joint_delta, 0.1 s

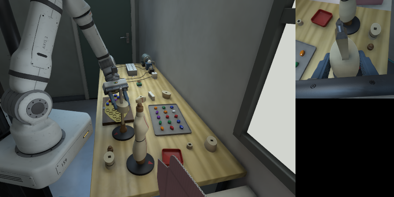R joints -69 22 132 -46 61 -27, 299 240 164, 47 -53 -70, -75 -66 0, 52. Torso joints 560. Base. Camera 537 -408 562, -16 87 -47, 98 18 1

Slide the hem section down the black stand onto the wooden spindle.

R500566504470450559490 B500500500
